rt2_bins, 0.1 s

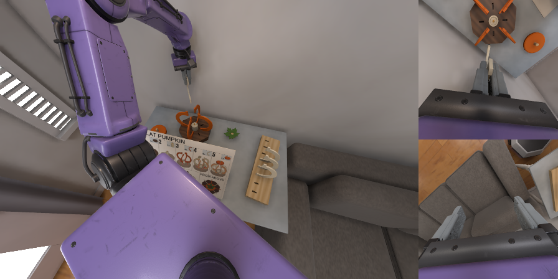R 261 -559 520, 0 0 -100, 0 100 0, 94. L 475 492 322, 0 -1 -100, -83 56 0, 9. Base. Head 40 60. Camera 101 43 760, 38 32 -87, 64 -77 0

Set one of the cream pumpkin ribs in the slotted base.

0 128 128 128 128 128 128 0 122 123 109 128 127 138 255 128 128 128 128 128
